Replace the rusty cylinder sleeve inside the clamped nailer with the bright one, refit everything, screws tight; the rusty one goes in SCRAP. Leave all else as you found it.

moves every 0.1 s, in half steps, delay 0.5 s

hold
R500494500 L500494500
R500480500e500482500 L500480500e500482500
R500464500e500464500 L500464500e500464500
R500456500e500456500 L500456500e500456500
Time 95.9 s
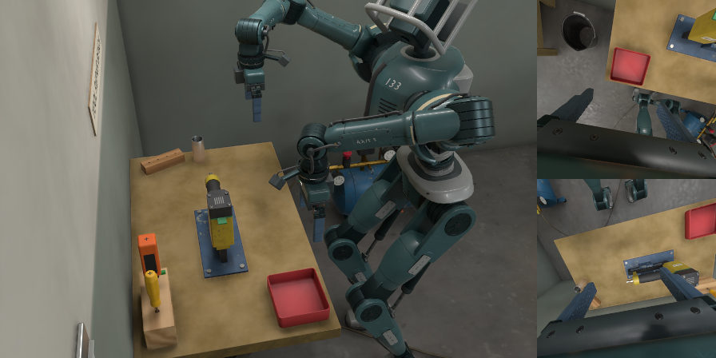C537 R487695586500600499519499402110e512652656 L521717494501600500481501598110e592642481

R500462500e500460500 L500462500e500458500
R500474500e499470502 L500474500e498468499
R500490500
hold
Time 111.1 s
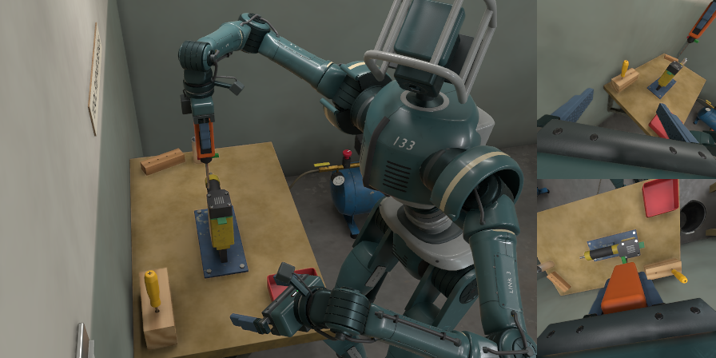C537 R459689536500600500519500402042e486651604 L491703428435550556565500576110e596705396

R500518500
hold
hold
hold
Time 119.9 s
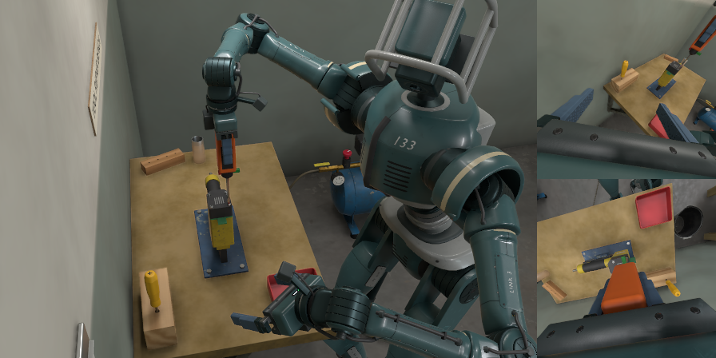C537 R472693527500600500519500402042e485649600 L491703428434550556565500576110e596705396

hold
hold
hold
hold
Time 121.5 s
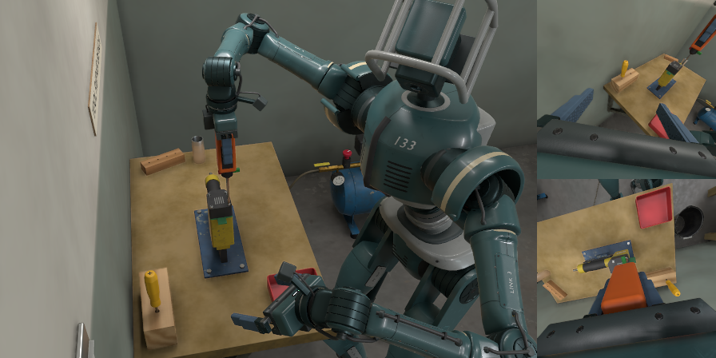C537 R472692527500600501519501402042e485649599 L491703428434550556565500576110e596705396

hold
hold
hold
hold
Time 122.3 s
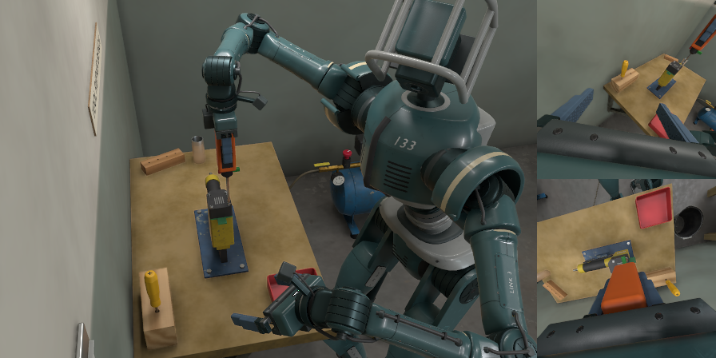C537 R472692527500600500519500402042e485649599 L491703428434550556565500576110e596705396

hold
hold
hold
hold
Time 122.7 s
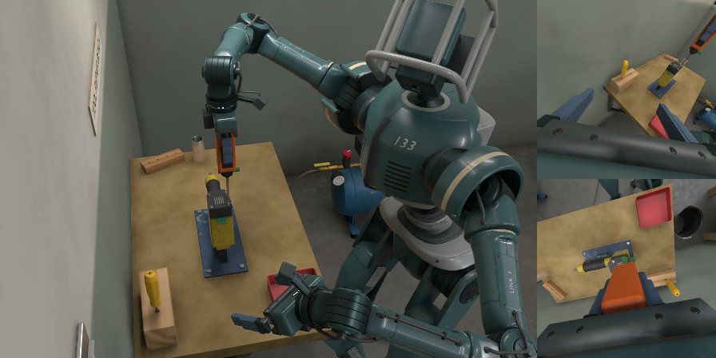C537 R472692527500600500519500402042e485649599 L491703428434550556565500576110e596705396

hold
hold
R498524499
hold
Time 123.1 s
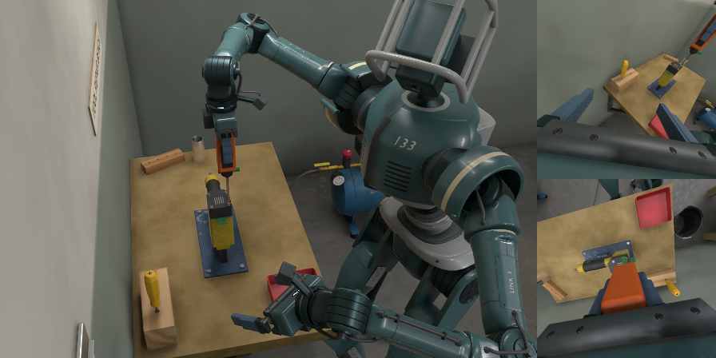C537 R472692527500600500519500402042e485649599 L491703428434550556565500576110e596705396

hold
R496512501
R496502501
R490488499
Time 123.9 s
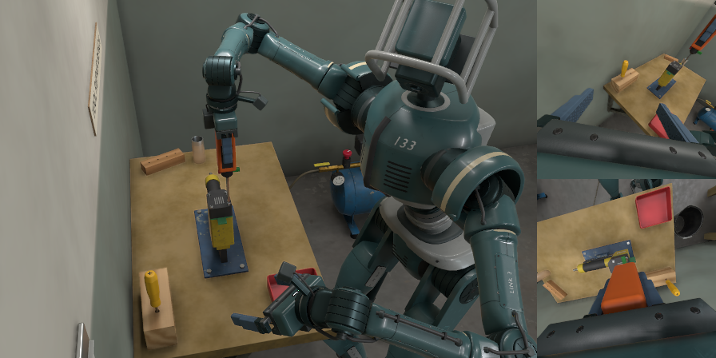C537 R472692527500600500519500402042e485649599 L491703428434550556565500576110e596706396

R473516494499500502500
R490520497e498502499
R498522499e499502502
R500522500
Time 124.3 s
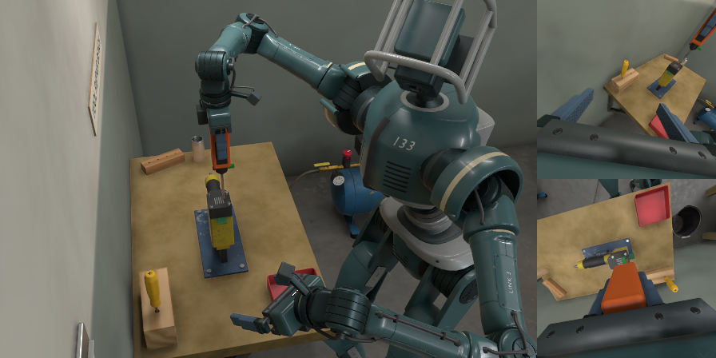C537 R466689526500600500519500402042e484648596 L491703428434550556565500576110e596705396

R498522499
R498522499
hold
hold
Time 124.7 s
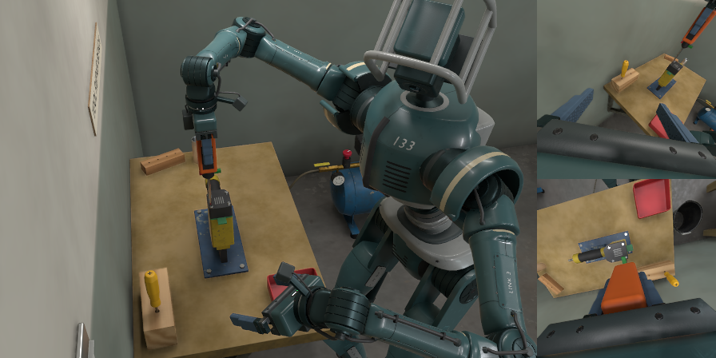C537 R461692525500600500519500402042e483649595 L490703428435550556565500576110e596705396

hold
hold
hold
hold
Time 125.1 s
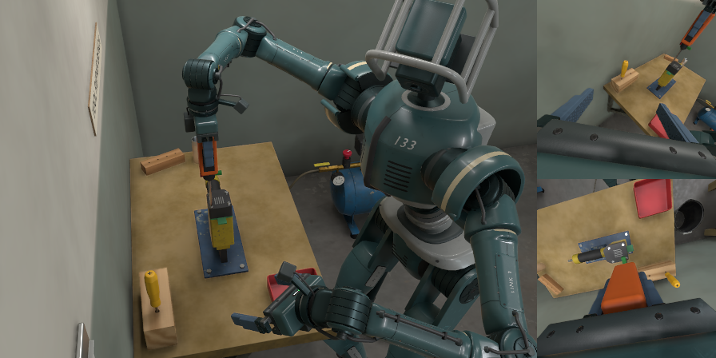C537 R461693525499600500519500402042e483649595 L491703428434550556565500576110e596705396

hold
hold
hold
hold
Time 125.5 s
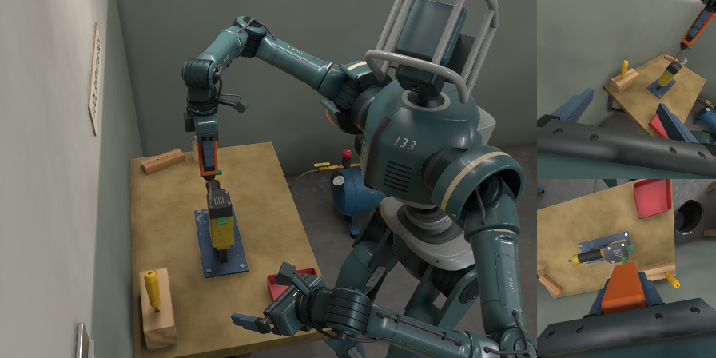C537 R461693525500600500519500402042e483649595 L491703428434550556565500576110e596705396

R496524499
hold
hold
hold
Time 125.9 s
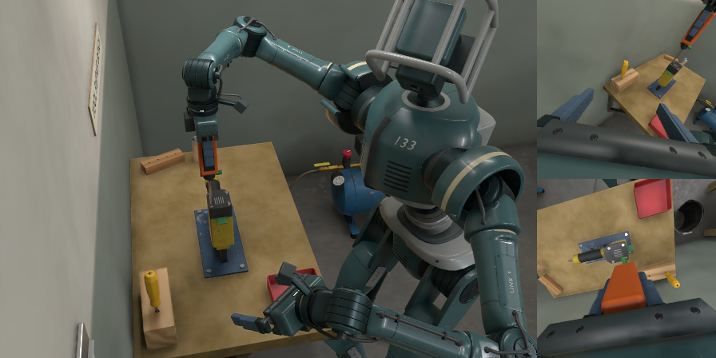C537 R461692525499600500519500402042e483649595 L491703428434550556565500576110e596705396

hold
hold
hold
hold
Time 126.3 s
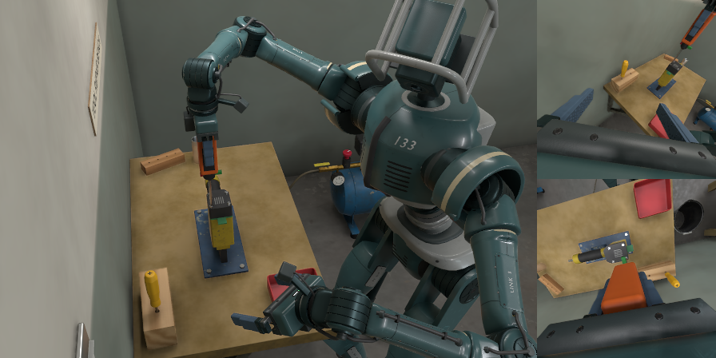C537 R461692525500600500519500402042e483649595 L491703428434550556565500576110e596705396

R496526499
hold
R496526501
hold
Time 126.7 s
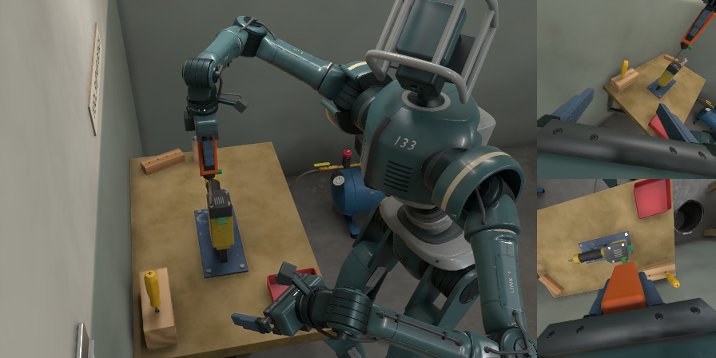C537 R461692525499600500519500402042e483649595 L491703428434550556565500576110e596705396

hold
hold
hold
hold
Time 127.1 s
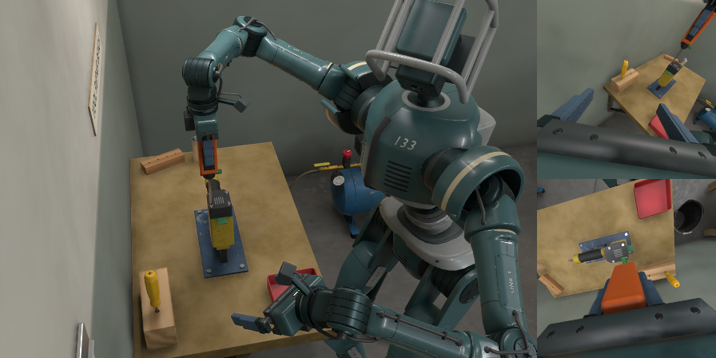C537 R461692525499600500519500402042e483649595 L491703428434550556565500576110e596705396

hold
hold
hold
hold
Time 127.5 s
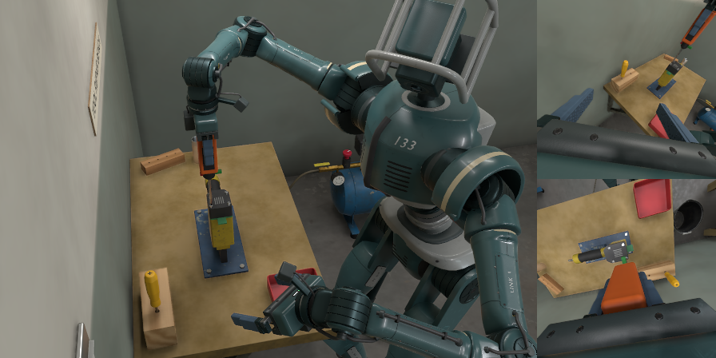C537 R461692525499600500519500402042e483649595 L491703428434550556565500576110e596705396

hold
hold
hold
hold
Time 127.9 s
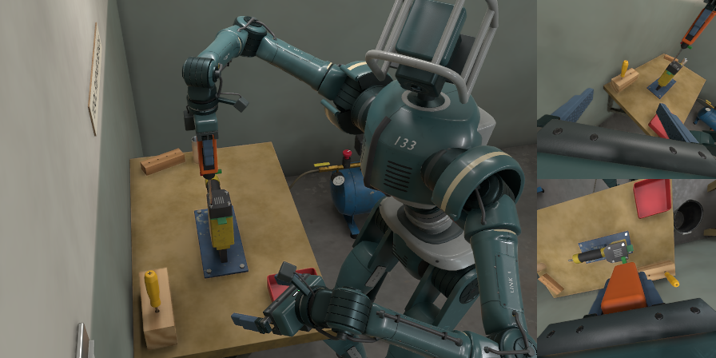C537 R461692525499600500519500402042e483649595 L491703428434550556565500576110e596705396

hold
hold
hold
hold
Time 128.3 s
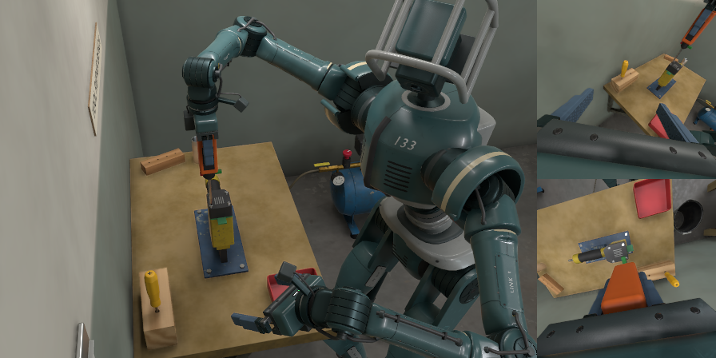C537 R461692525499600500519500402042e483649595 L491703428434550556565500576110e596705396

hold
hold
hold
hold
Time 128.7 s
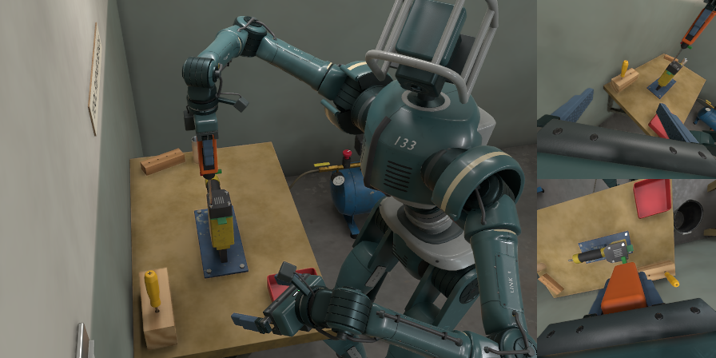C537 R461692525499600500519500402042e483649595 L491703428434550556565500576110e596705396

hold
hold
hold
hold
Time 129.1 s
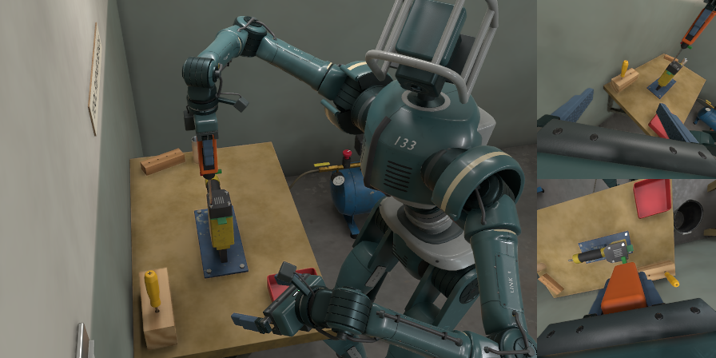C537 R461692525499600500519500402042e483649595 L491703428434550556565500576110e596705396

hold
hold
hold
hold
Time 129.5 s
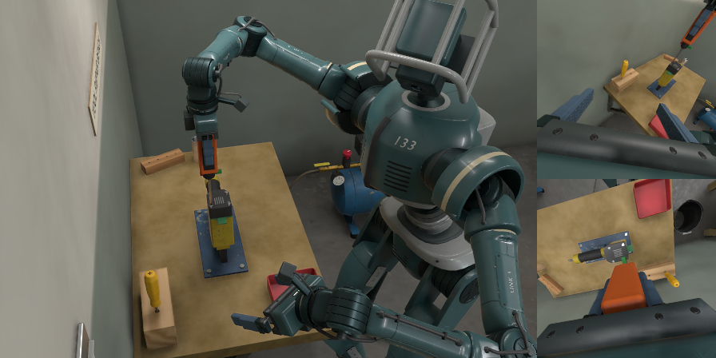C537 R461692525499600500519500402042e483649595 L491703428434550556565500576110e596705396

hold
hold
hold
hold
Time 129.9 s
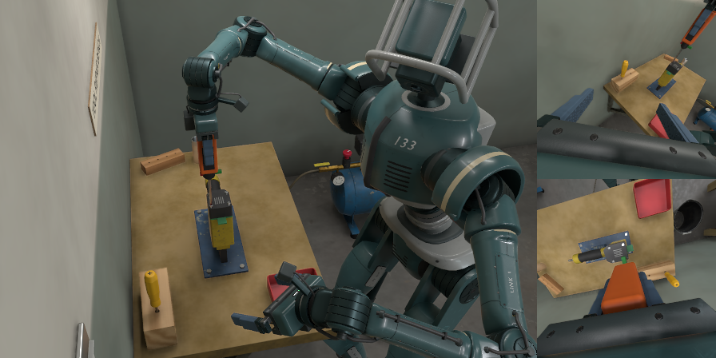C537 R461692525499600500519500402042e483649595 L491703428434550556565500576110e596705396

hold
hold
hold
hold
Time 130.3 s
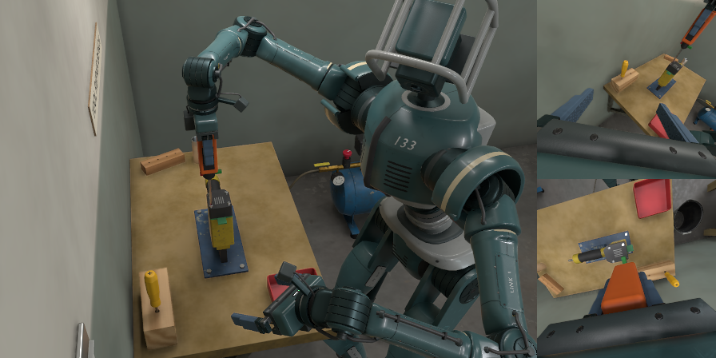C537 R461692525499600500519500402042e483649595 L491703428434550556565500576110e596705396

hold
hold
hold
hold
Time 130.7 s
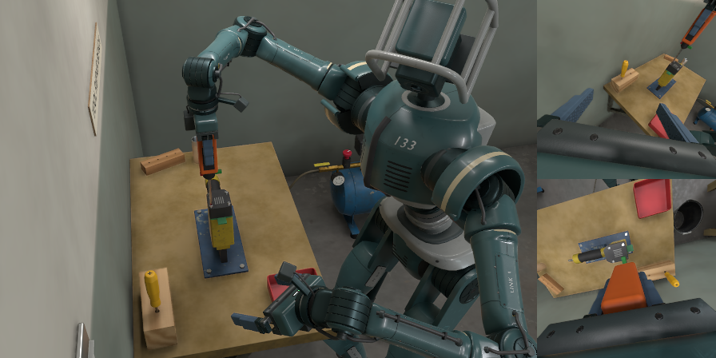C537 R461692525499600500519500402042e483649595 L491703428434550556565500576110e596705396

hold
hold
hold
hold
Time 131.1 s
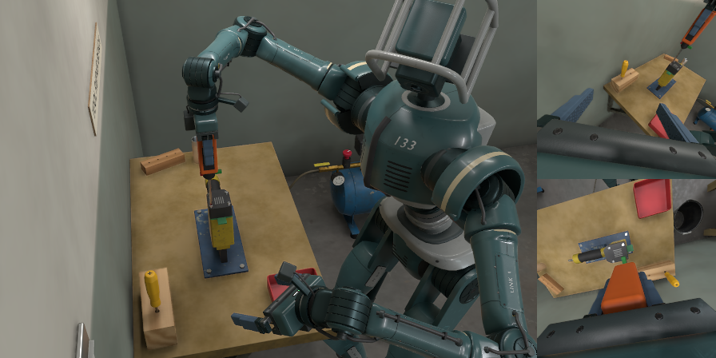C537 R461692525499600500519500402042e483649595 L491703428434550556565500576110e596705396

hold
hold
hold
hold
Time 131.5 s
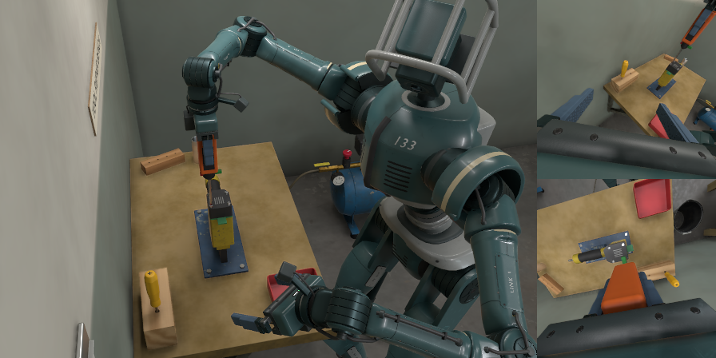C537 R461692525499600500519500402042e483649595 L491703428434550556565500576110e596705396

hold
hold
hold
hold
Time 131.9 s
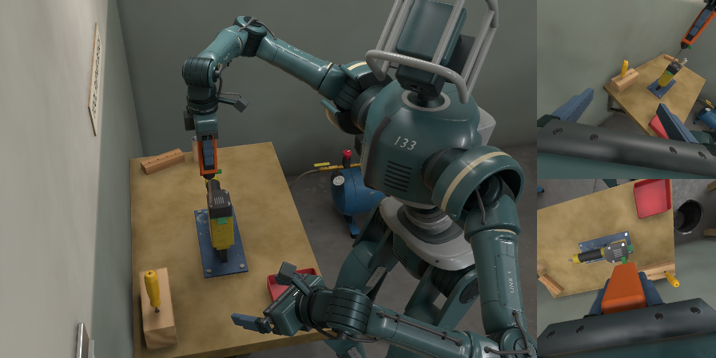C537 R461692525499600500519500402042e483649595 L491703428434550556565500576110e596705396

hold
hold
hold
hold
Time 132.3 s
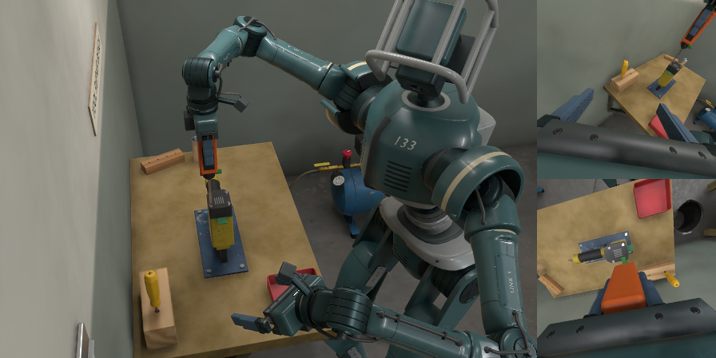C537 R461692525499600500519500402042e483649595 L491703428434550556565500576110e596705396

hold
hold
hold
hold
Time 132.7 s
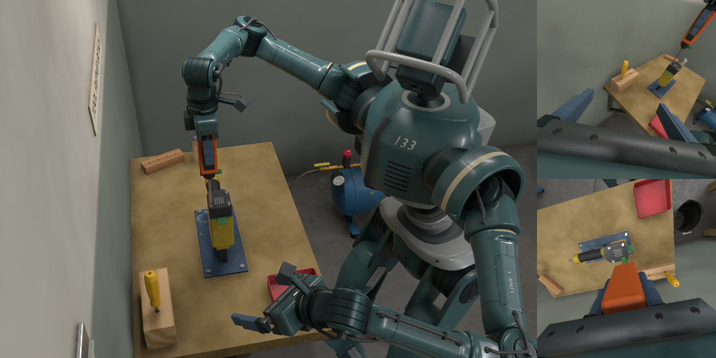C537 R461692525499600500519500402042e483649595 L491703428434550556565500576110e596705396

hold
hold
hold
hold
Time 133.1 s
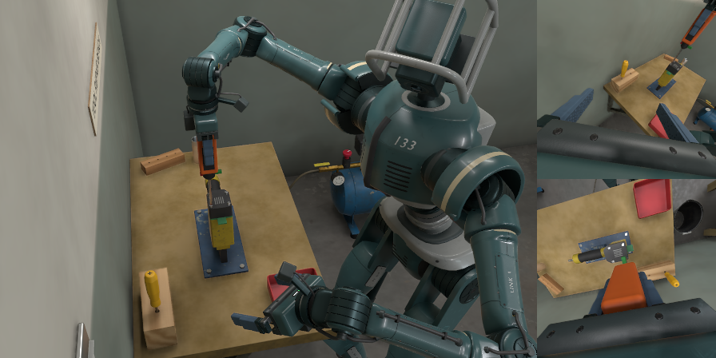C537 R461692525499600500519500402042e483649595 L491703428434550556565500576110e596705396

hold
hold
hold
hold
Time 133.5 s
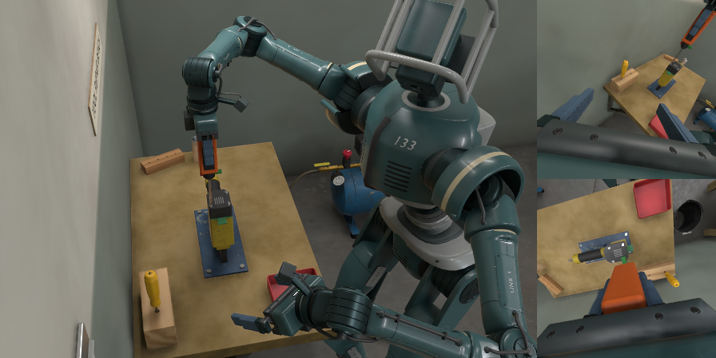C537 R461692525499600500519500402042e483649595 L491703428434550556565500576110e596705396

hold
R498524499
R496516499
R496504499
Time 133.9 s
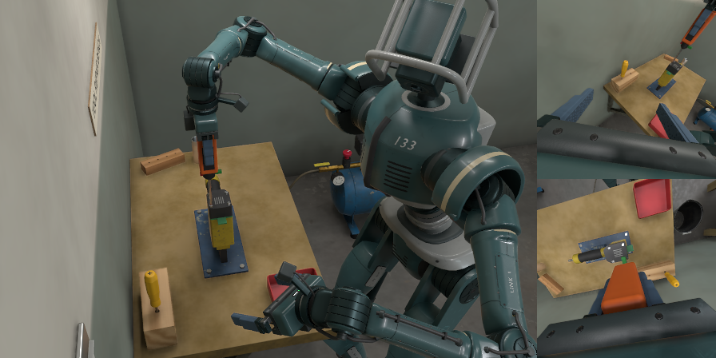C537 R461692525499600500519500402042e483649595 L491703428434550556565500576110e596705396

R494486498
R493472496
R483482485
R468508472
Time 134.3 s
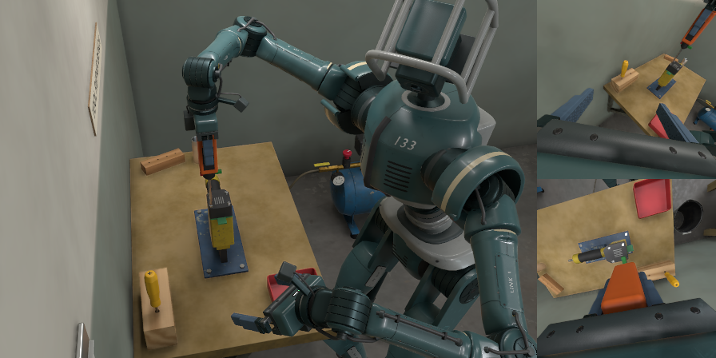C537 R461692525499600500519500402042e483649595 L491703428434550556565500576110e596705396

R450536463
R442554457500498500500e482514447
R438560454
R439562452
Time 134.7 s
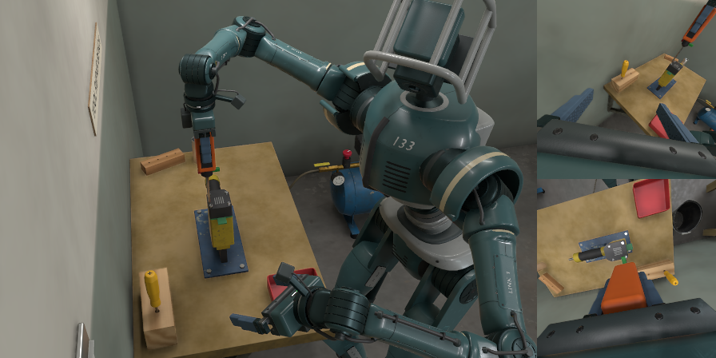C537 R460688524500600500519500402042e483648593 L490703428435550556565500576110e596705396

R437564451500498500500
R436564453
R437562451499498502500
R438560454
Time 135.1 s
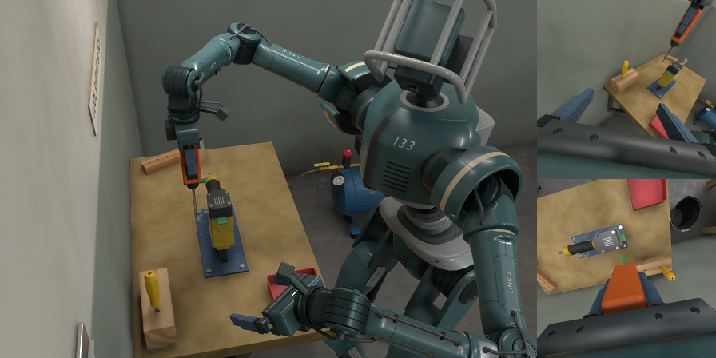C537 R449697516500600500520500402042e479651582 L490703428435551556565500576110e596705396

R451558461499498502500
R466552474
R481540486
R491526493
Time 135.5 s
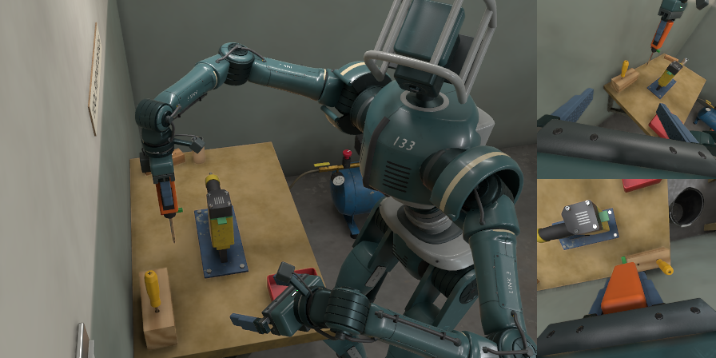C537 R435711505501600500521500402042e476659565 L490703428435551556565500576110e596705396

R498514499
hold
hold
hold
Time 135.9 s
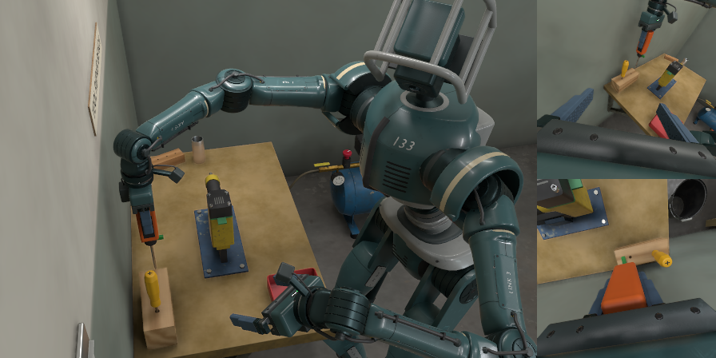C537 R425723498500600500522500402042e476667553 L490703428435551556565500576110e596705396

hold
hold
hold
R502504492
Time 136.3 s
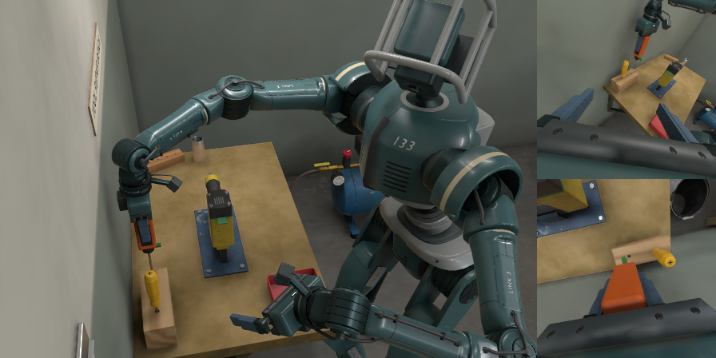C537 R425726498500600500522500402042e476668553 L490703428435550556565500576110e596705396

R506512487
R506522487
R504526493
R503526497
R502528499
R500536500
R500546500
R500566500
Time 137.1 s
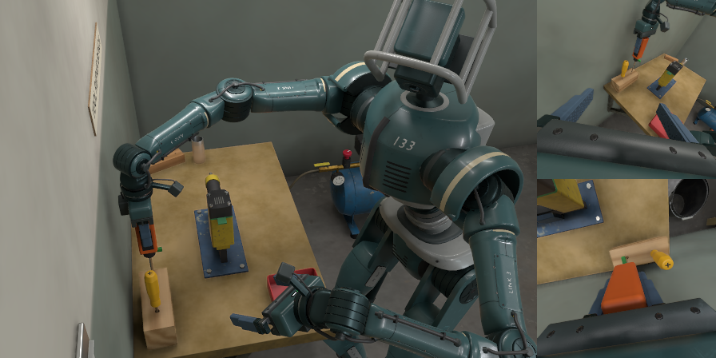C537 R426729496500600500522500402042e476671551 L491703428435550556565500576110e596705396

R498586499 L494504498500500500500
R496574499
R500520500498500499522
R504504501
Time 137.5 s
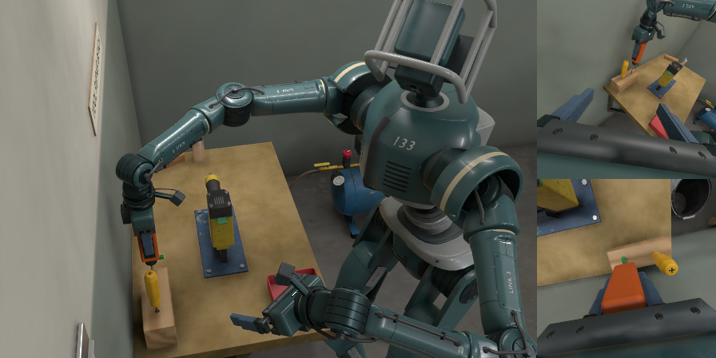C537 R426733495499600500522500402042e476673550 L491703428434550556565500576110e596705396

hold
hold
hold
hold
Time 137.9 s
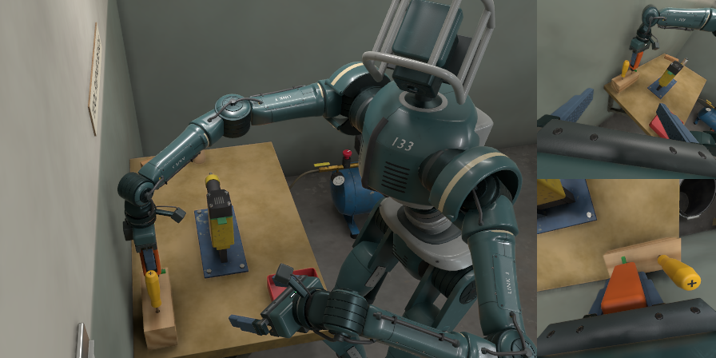C537 R425746495500600500522500402043e476679549 L490703428434550556565500576110e596706396

hold
R498488499
R500472500
R500452500 L500500500
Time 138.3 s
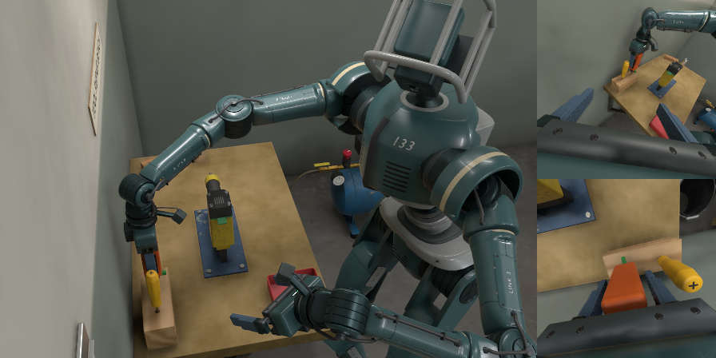C537 R426747495500600500522500402064e476680549 L490703428434550556565500576110e596705396

R500440500
R500432500
R502434501
R505448505
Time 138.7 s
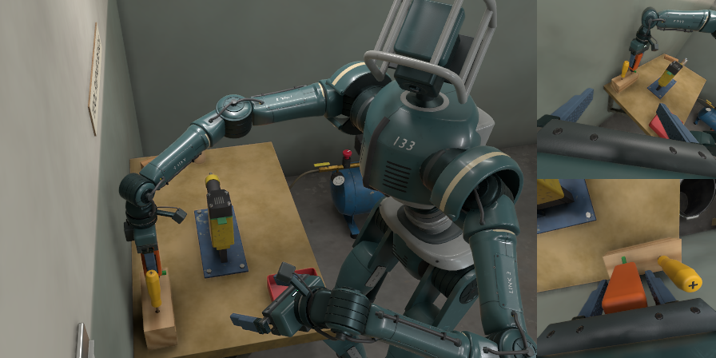C537 R425745495500600500522500402064e476678550 L491703428434550556565500576110e596705396

R509468513e498472522
R524484532
R542494551500502500460
R555496570500502500460
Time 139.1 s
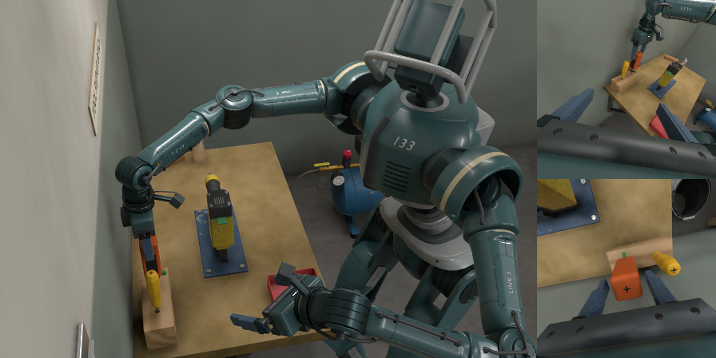C537 R426732495500600500522500402064e476671551 L491703428434550556565500576110e596705396

R561496577500502500460
R567496581501502498465
R567496581
R567496581
